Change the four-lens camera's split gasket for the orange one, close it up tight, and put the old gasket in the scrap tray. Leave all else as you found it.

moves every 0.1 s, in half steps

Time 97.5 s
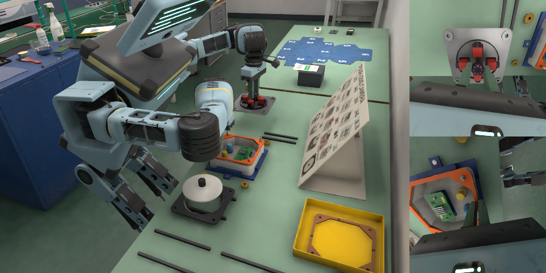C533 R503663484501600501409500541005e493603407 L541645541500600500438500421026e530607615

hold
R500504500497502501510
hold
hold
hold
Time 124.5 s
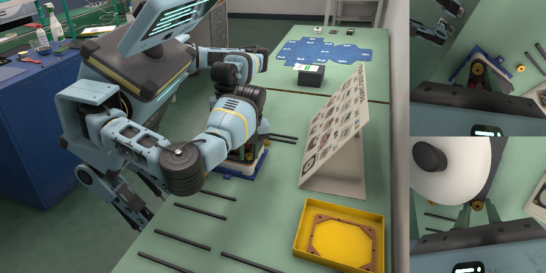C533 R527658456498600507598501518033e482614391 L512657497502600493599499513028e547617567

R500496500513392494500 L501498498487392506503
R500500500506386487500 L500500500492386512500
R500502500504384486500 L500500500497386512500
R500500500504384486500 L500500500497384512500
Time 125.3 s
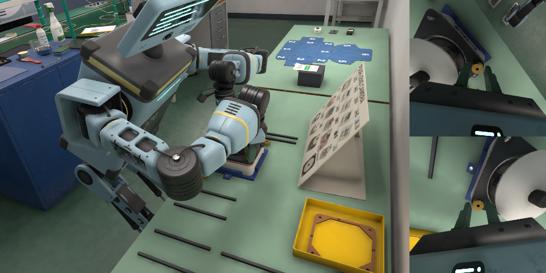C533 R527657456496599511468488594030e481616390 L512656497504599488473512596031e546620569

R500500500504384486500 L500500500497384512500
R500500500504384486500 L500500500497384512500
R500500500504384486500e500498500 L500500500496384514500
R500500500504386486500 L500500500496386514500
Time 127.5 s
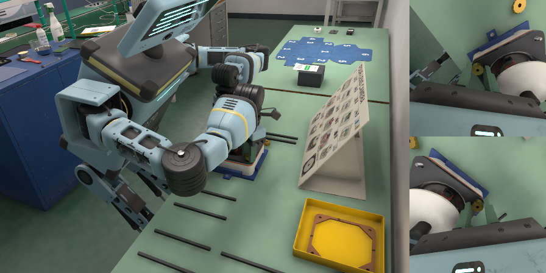C533 R527658456500600500544500410027e484615393 L512657497500600501540501408027e547615564

hold
hold
hold
R500500500500518500500 L500500500500518500500
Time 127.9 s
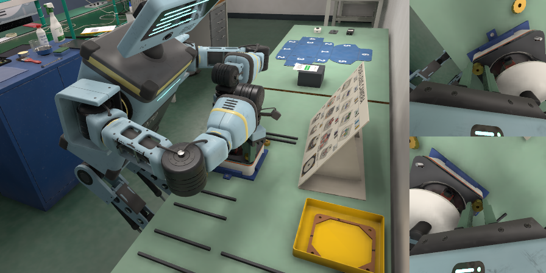C533 R527658456500600500544500410022e484615393 L512657497500600501540501408024e547615564

R500500500500564500500 L500500500500564500500e500494500
R500500500500602500500 L500500500497600501500
R500500500500614500500 L500500500499614502500
R500500500500616500500 L500500500500616500500
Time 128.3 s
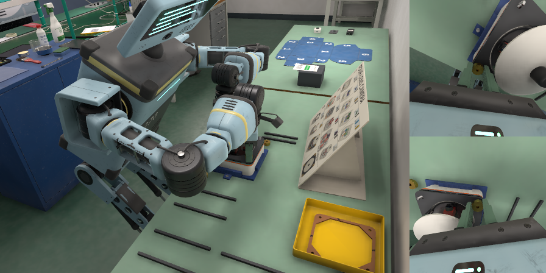C533 R527659456500600500482500402022e484616393 L512657497500600500477500403024e547615564

R500500500500616500500 L500500500500618500500
R500500500500616500500 L500500500499618502500e501498503
R500500500500616500500 L500500500499616502500
R500500500502618501500 L500500500499616502500
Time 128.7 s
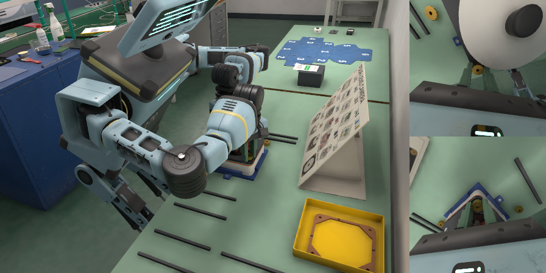C533 R527659456501600500413500451022e484618393 L512657497500600501410500455024e547615564

R500500500502618501500e500500500 L500500500499618502500
R500500500499618502500 L500500500499618502500
R500500500499616502500 L500500500499616502500
R500500500499616502500 L500500500499616502500e501498503
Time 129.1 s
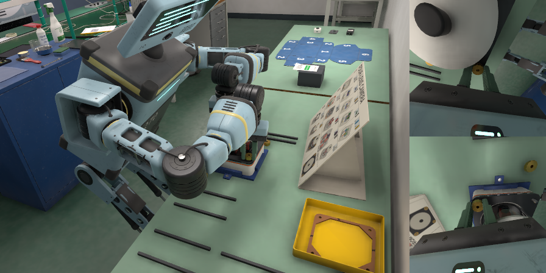C533 R527659456500600500407500536022e484618393 L512657497500600500409500541024e547616564

R500500500500618500500 L500500500499618502500
R500500500500616500500 L500500500499616502500
R500500500500616500500 L500500500499616502500
R500500500500616500500 L500500500500616500500e500498500
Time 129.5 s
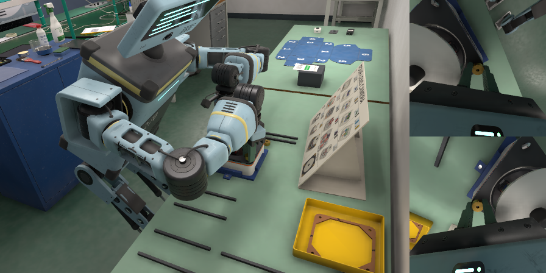C533 R527659456500600500469500595022e484620394 L512657497500600500473500596024e547616565

R500500500502616501500 L500500500500618500500
R500500500502618501500 L500500500500618500500
R500500500500618500500 L500500500500616500500
R500500500500616500500 L499500502500616500500
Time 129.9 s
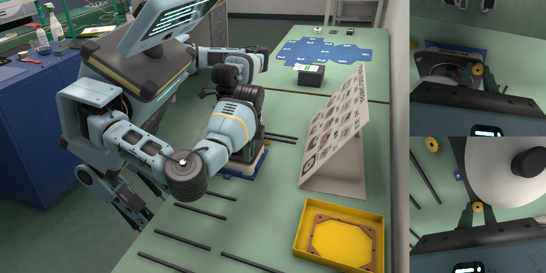C533 R527659456500600500554500584022e484622394 L512657497500600500557500582024e547616564

R500500500500616500500 L499500502500616500500e501496503
R500500500500616500500 L499500502499618502500
R500500500500616500500 L500500500499618502500
R500500500502600501510 L500500500499598502510
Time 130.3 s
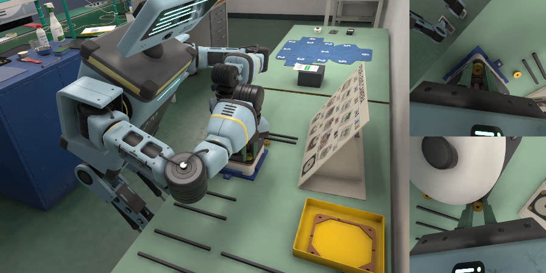C533 R527659456501600500599499513022e484624395 L512657497500600500600500508024e547616564

R500500500502554501505 L500500500499552502504
R500500500499516502500 L500500500500516500500
R500500500 L500500500500502500500
R500500500504484501504e497484491 L500498500496484499503
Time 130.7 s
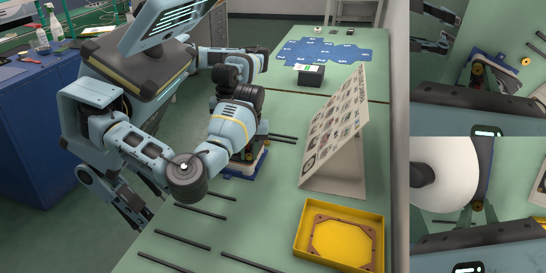C533 R527659456500600500599500489027e484625396 L512657497500600500599500484028e547617564

R500496500516444501500e487458472 L498496499484444499500
R500492500523410501500e484466473 L499494502478410497500
R500494500518396498500e490488486 L499496502484396502500
R500498500510390492500 L500498500492390509500
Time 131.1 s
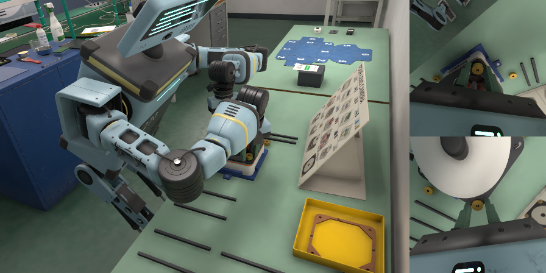C533 R527658456496599511589498545031e482619391 L512656497504599489591501541031e546618569

R501500498506388487500 L501500498494388513500e498502499
R500500500505386484500 L500500500496386514500
R500500500504386486500 L500500500497386512500
R500500500504386486500 L500500500497386512500
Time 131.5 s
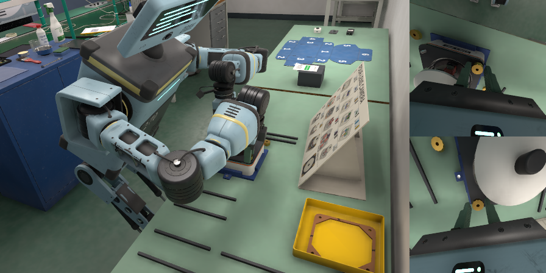C533 R527658456496599511525490596031e482619391 L512656497504599489529510595031e546619569

R500500500504386486500 L500500500496386514500
R500500500504388486500 L500500500496388514500
R500500500504386486500e499494497 L500500500497386512500e501502498
R500500500506388487500 L500500500497386512500
